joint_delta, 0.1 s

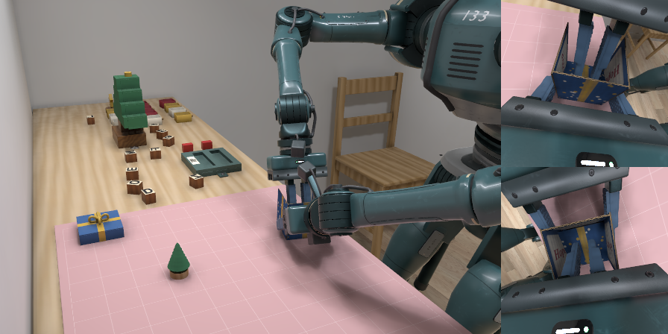R joints 92 13 -117 91 -82 44 -15, 436 46 37, 0 34 -94, 100 -3 -1, 15. L joints 64 46 -95 92 -44 37 -86, 437 60 26, -3 -84 -53, -100 3 0, 75. Torso joints 410. Base. Camera 723 820 462, -22 -90 -37, -97 23 0

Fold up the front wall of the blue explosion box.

R497489501492498499506500 L500500500500500499500499 B500500500
